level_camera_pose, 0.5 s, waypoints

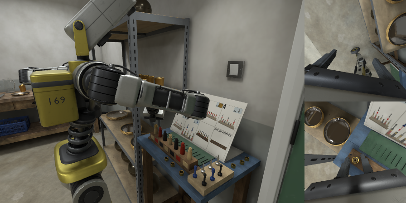R 16 384 839, 12 88 45, 97 0 -25, 33. L -454 338 1020, 0 100 0, 100 0 -8, 110. Base. Camera 482, 0 28 96, 100 2 0
R504596460512588545597500475033 L386585505500600500600500492110 B500500500

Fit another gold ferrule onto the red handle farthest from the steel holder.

R504592459512589545597500474028
